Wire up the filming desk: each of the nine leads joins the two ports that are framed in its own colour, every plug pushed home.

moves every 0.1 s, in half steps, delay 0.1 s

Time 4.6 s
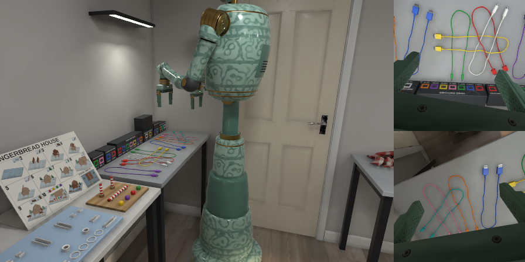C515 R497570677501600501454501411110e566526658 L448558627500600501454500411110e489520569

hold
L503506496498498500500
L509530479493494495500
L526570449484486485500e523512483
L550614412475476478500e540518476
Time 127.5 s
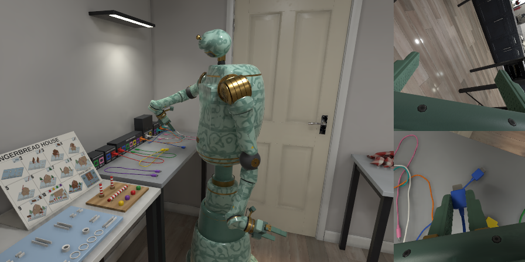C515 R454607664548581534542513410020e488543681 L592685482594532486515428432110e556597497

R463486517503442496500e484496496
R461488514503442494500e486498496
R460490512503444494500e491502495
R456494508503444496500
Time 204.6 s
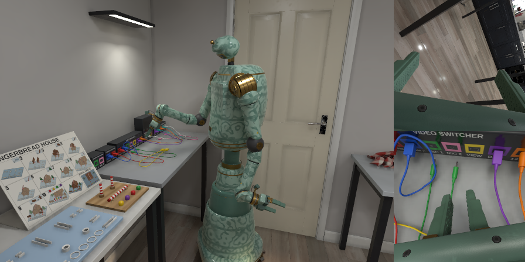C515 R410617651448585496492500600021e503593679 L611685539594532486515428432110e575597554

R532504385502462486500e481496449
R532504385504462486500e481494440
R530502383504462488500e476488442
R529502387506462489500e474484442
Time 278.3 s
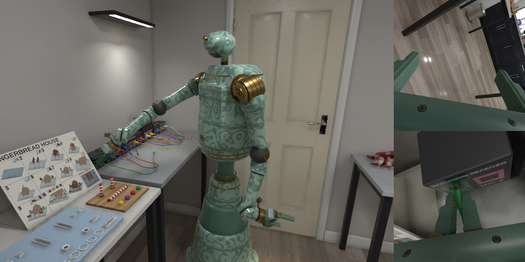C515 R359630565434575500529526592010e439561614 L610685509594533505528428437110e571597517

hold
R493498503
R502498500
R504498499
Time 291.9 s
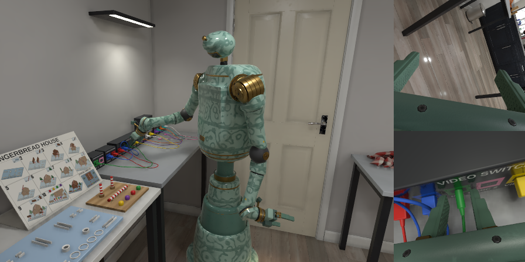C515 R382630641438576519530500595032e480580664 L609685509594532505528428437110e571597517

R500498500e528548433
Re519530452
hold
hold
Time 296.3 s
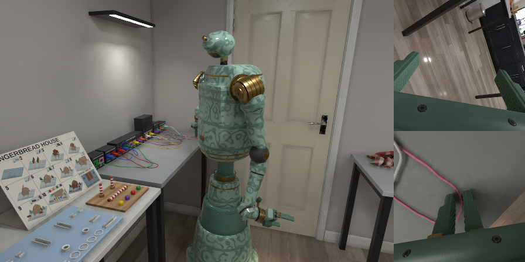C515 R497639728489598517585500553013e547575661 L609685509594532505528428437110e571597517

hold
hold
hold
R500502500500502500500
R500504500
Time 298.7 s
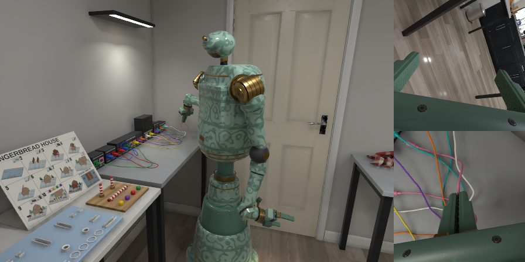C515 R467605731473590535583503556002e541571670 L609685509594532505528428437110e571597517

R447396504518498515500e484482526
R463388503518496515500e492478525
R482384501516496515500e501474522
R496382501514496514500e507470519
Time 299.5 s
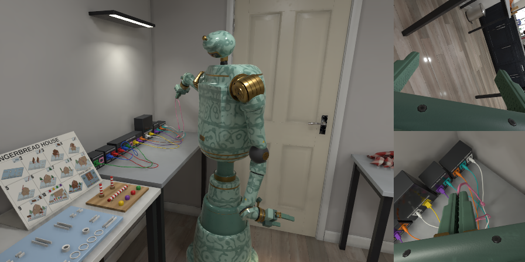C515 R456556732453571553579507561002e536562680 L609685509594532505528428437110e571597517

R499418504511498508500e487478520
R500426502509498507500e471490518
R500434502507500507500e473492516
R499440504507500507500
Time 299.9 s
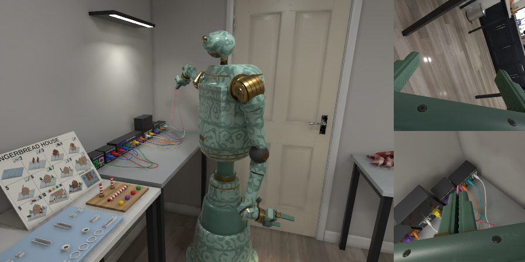C515 R456537732448563557577507563002e531557685 L609685509594532505528428437110e571597517

R499446504505498507500
R500452502505498505500e480488513
R500458502505500505500e468498511
R498464502503500505500e478496509
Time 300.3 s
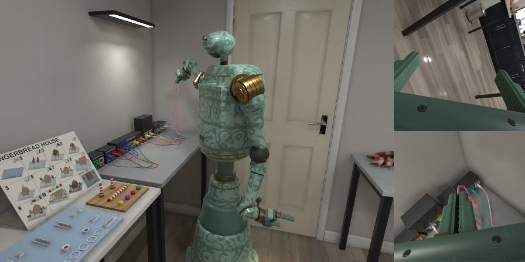C515 R456528733445559558576508564002e528554688 L609685509594532505528428437110e571597517

R500480500e491496505
R502492500502500500500
hold
hold
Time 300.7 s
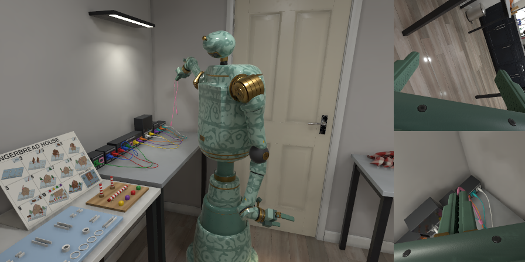C515 R456524733444558559576508564002e525553689 L609685509594532505528428437110e571597517

hold
hold
hold
hold
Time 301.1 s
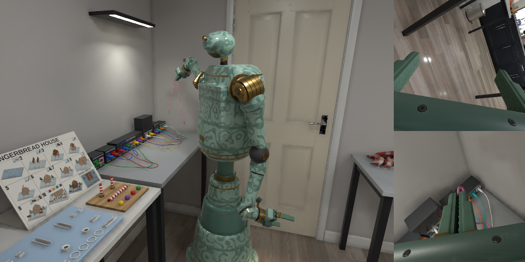C515 R456524733444558559576508564002e525553689 L609685509594532505528428437110e571597517

hold
hold
hold
hold
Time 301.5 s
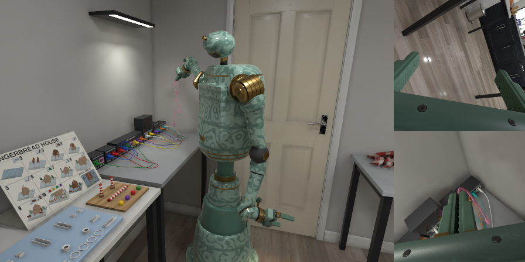C515 R456524733444558559576508564002e525553689 L609685509594532505528428437110e571597517

hold
hold
hold
hold
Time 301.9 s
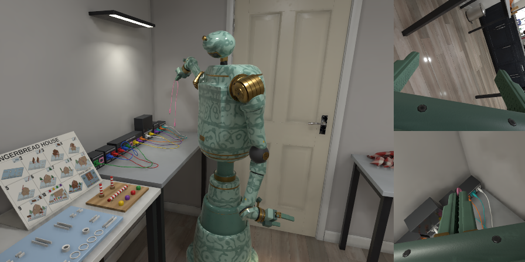C515 R456524733444558559576508564002e525553689 L609685509594532505528428437110e571597517

hold
hold
hold
hold
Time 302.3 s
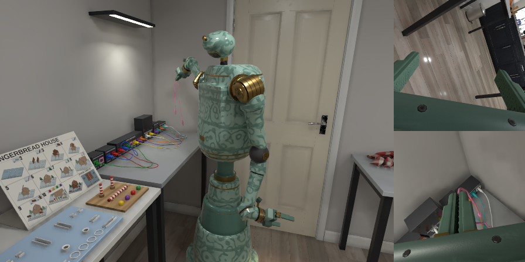C515 R456524733444558559576508564002e525553689 L609685509594532505528428437110e571597517

hold
hold
hold
hold
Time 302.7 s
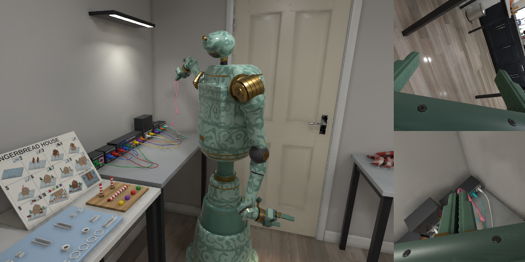C515 R456524733444558559576508564002e525553689 L609685509594532505528428437110e571597517

hold
hold
hold
hold
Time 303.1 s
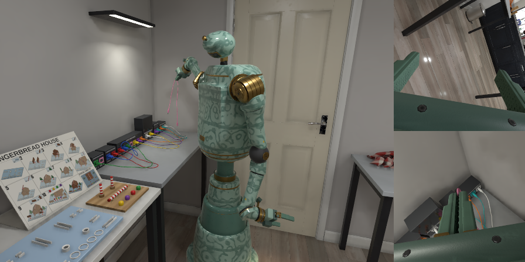C515 R456524733444558559576508564002e525553689 L609685509594532505528428437110e571597517

hold
hold
hold
hold
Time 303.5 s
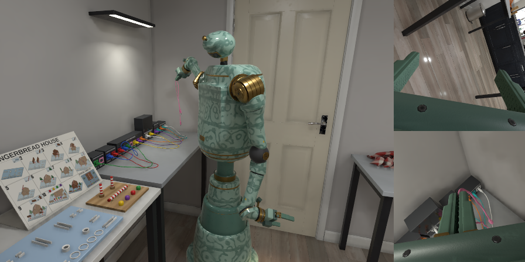C515 R456524733444558559576508564002e525553689 L609685509594532505528428437110e571597517

hold
hold
hold
hold
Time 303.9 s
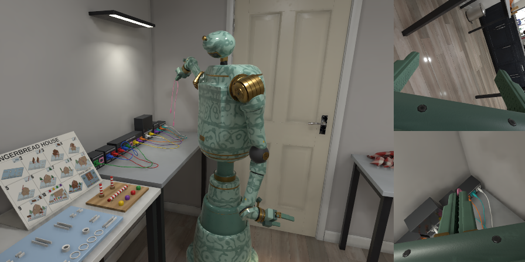C515 R456524733444558559576508564002e525553689 L609685509594532505528428437110e571597517

hold
hold
hold
hold
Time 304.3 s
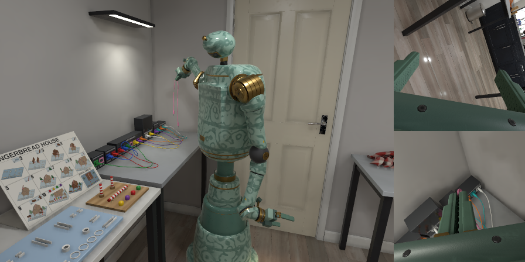C515 R456524733444558559576508564002e525553689 L609685509594532505528428437110e571597517

hold
hold
hold
hold
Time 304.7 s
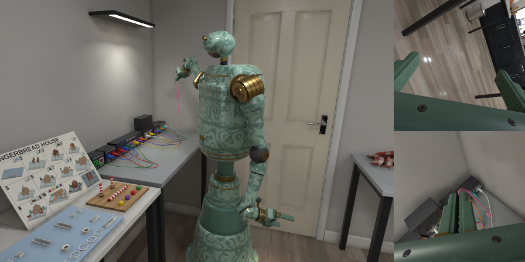C515 R456524733444558559576508564002e525553689 L609685509594532505528428437110e571597517

hold
hold
hold
hold
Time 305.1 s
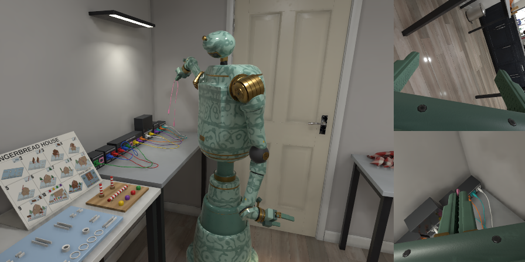C515 R456524733444558559576508564002e525553689 L609685509594532505528428437110e571597517

hold
hold
hold
hold
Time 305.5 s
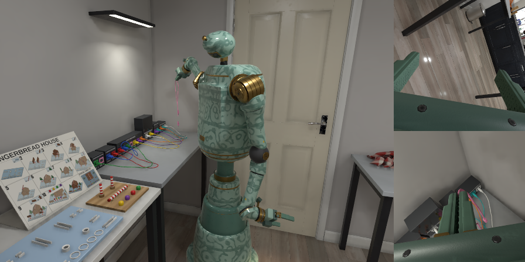C515 R456524733444558559576508564002e525553689 L609685509594532505528428437110e571597517

hold
hold
hold
hold
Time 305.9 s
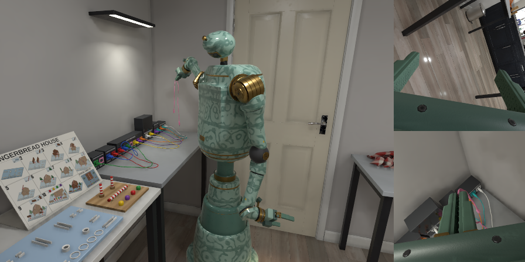C515 R456524733444558559576508564002e525553689 L609685509594532505528428437110e571597517

hold
hold
hold
hold
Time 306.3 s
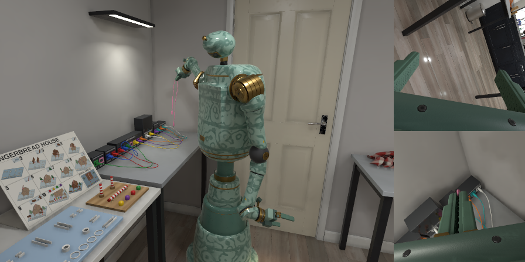C515 R456524733444558559576508564002e525553689 L609685509594532505528428437110e571597517

hold
hold
hold
hold
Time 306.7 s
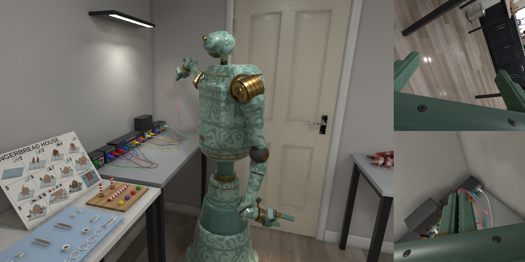C515 R456524733444558559576508564002e525553689 L609685509594532505528428437110e571597517

hold
hold
hold
hold
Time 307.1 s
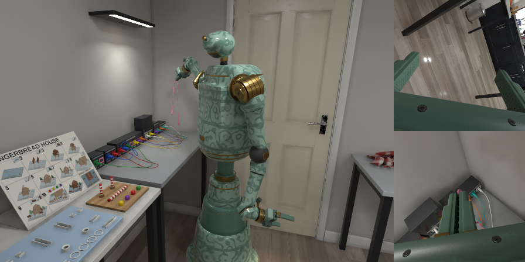C515 R456524733444558559576508564002e525553689 L609685509594532505528428437110e571597517

hold
hold
hold
hold
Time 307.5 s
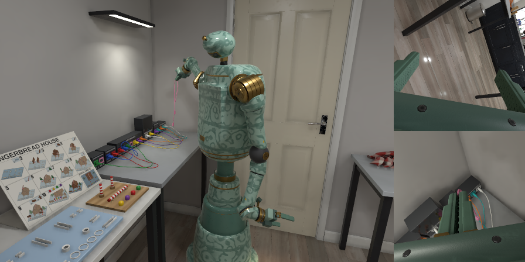C515 R456524733444558559576508564002e525553689 L609685509594532505528428437110e571597517

hold
hold
hold
hold
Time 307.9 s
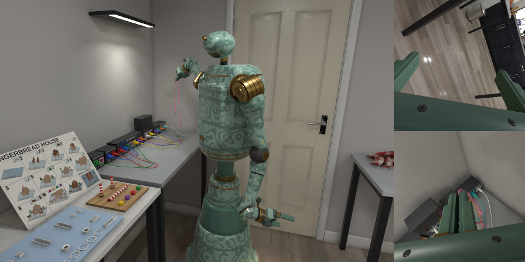C515 R456524733444558559576508564002e525553689 L609685509594532505528428437110e571597517

hold
B499501503
B494507515
B486514533
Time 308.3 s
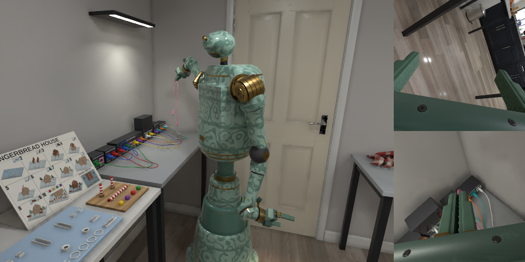C515 R455524733444558559576508565002e525553689 L610685510594532506529428437110e571597517

B479521548
B476523554
B477522552
B482517541
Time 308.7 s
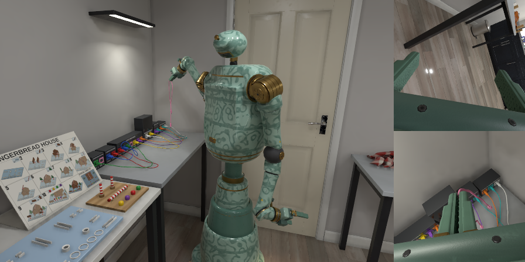C515 R445524714436558550566508575002e520553682 L630685516593532520538428441110e588597517

B490510524
hold
hold
hold
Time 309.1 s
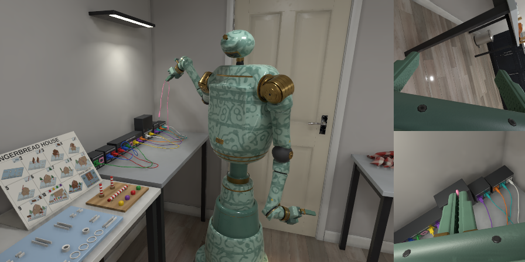C515 R441524706433558546561508579002e517553678 L638685520591533525541428444110e599597519

hold
hold
hold
hold
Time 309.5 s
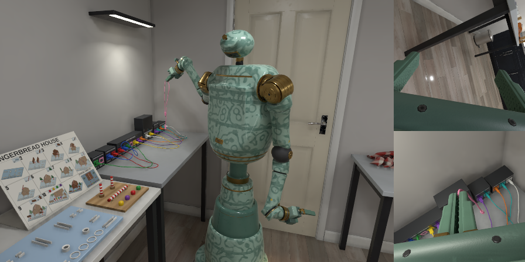C515 R441524706433558546561508579002e517553678 L637685520591532525541428444110e598597519

hold
hold
R478500485500486498500
R452502468501470496500
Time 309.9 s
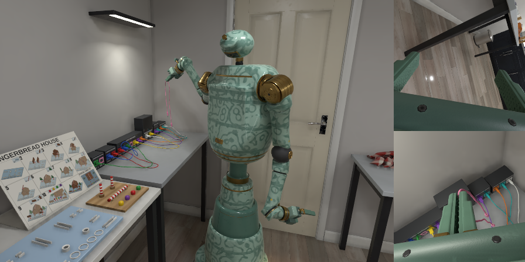C515 R440524706432558545560508580002e517553678 L637685520591532525541428444110e598597519

R437504450501456494500
R434510431501448492500
R440514416505444493500
R449516407507444495500e466506495
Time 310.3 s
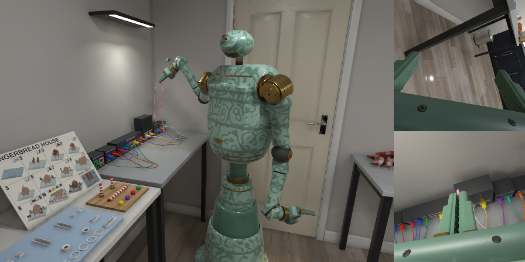C515 R427526694424561521530504595002e511552678 L637685520591532525541428444110e598597519

R462518405507448497500
R471520409508454499500
R482518416508460501500
R490516430506468501500
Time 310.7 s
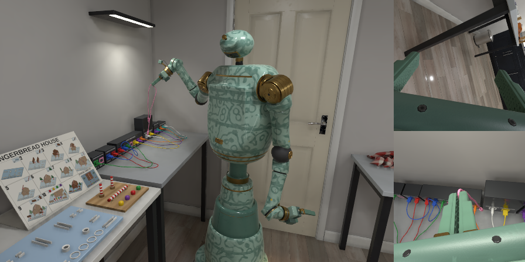C515 R419530674422562497494497600002e505554677 L637685520591532525541428444110e599597519

R496514445504474501500
R498510459502482500500
R499506478500490500500
hold
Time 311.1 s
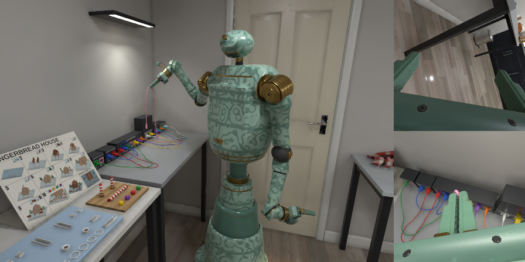C515 R418533663423562485477494597002e504556676 L637685520591532525541428444110e599597519

hold
hold
hold
R498520498500500498500
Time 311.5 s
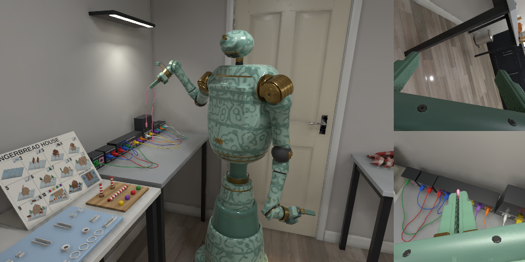C515 R418533663423562485476494597002e504556676 L637685520591532525541428444110e599597519

R499542494501500494500
R501562482501502490500
R501576470502502488500
R501574454502500488500
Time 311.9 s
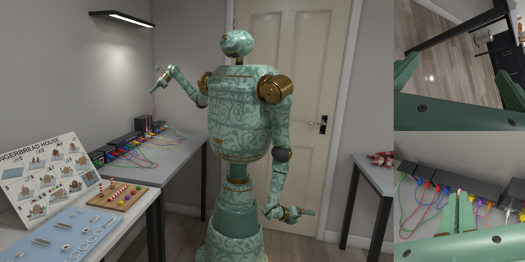C515 R417544660427567486477495597002e506560674 L637685520591532525541428444110e599597519

R501566439502500488500
R500558431502500488500e497512491
R501552427501500490500
R503550424502500488500
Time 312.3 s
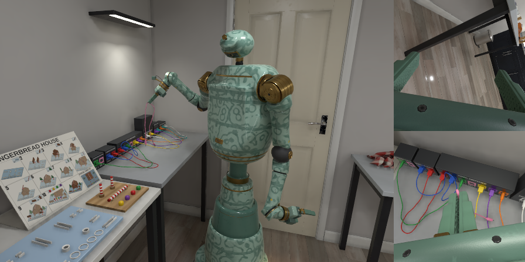C515 R417558647433573488477495597002e508564672 L637685520591532525541428444110e598597519

R507550424502500488500
R509552427500500488500
R509552429500500488500
R511552427502500488500
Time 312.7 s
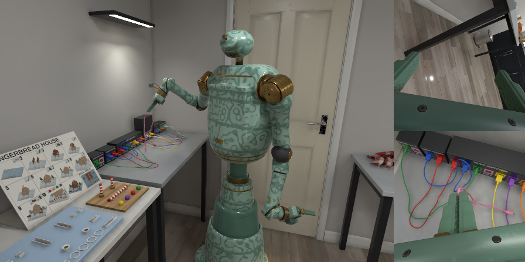C515 R419570630439579489477496597002e505563672 L637685520591532525541428444110e598597519

R513554427502500488500
R513556429500500488500e458488498
R513554429500500488500e450488494
R515554429500500486500e441482491
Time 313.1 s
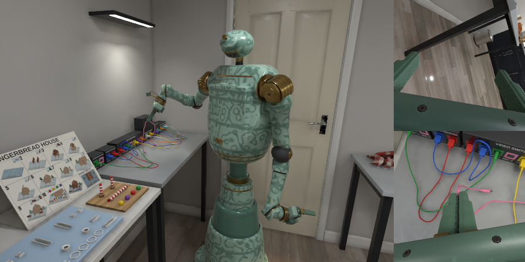C515 R421582614446584490477496597002e497560672 L637685520591532525541428444110e598597519

R515554429500498486500
R515556429502498488500
R515556429502500488500e427486473
R514556431500500486500e442518457
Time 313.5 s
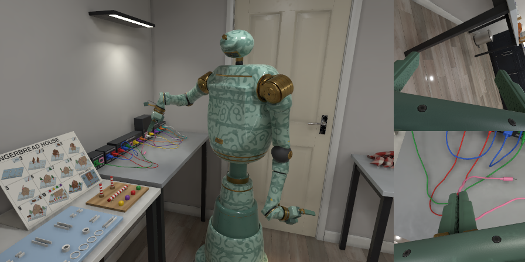C515 R424595599454589492477497597002e482554669 L637685520591532525541428444110e598597519

R514556431500500486500e460550443
R517556430500500488500e478570434
R517556428500498488500e487574427
R517556426500498488500e493570424
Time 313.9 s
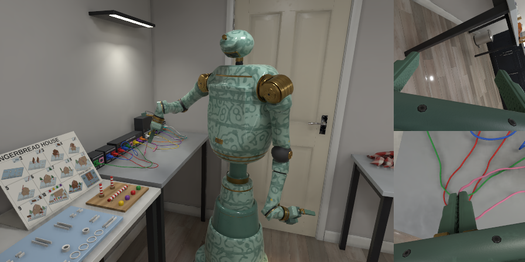C515 R428608584463593493477498597002e472563658 L637685520591532525541428444110e598597519

R515556429502500488500e497562425
R514556431501500490500e501554425
R516556432500500490500
R516556432500500490500
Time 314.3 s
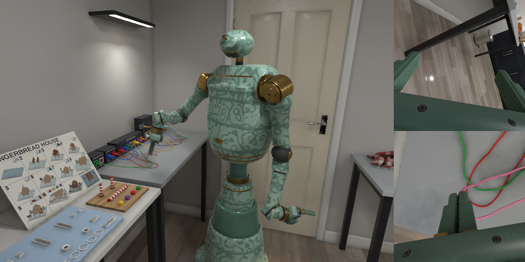C515 R431621569472596495477499597002e472577641 L637685520591532525541428444110e598597519

R516554434501500490500
R513548441501500492500
R511542453499500494500
R509532465
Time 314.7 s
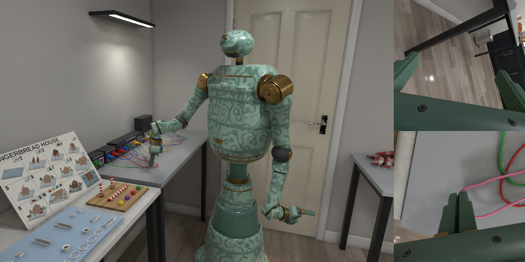C515 R434632555479598496477499597002e472585626 L637685520591532525541428444110e598597519

R508522475
R504510488
R501502496500500500500
hold
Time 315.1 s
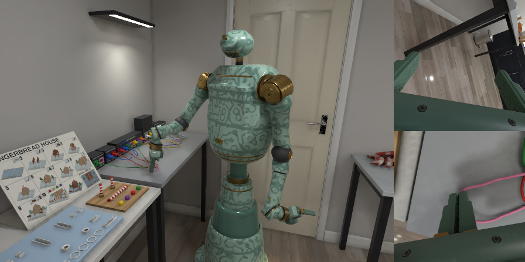C515 R435637551480598495477500597002e473587620 L637685520591532525541428444110e598597519

hold
R500500502500500500520
hold
hold
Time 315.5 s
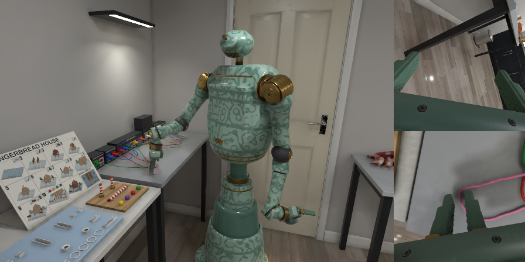C515 R435637551480598495477500597023e473587620 L637685520591532525541428444110e598597519

hold
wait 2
R500468502500504502510
R499438506499510504500e496498499
R494420511499524508500e499500496
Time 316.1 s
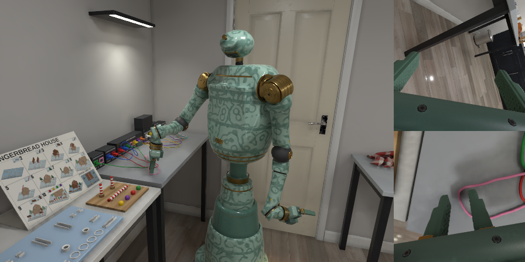C515 R435634551479598495478500598032e473586621 L637685520591532525541428444110e598597519

R487420518498540512500
R472442538500548514500
R457470558502552516500
R448490573504554517500
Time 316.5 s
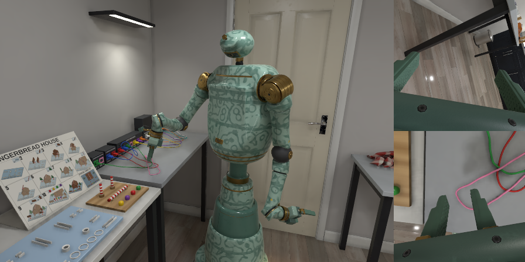C515 R430618558469595502509500600032e472586622 L637685520591532525541428444110e598597519

R447498583506554515500e509500522
R454502588508552515500
R464502592510552516500
R475504597512552514500
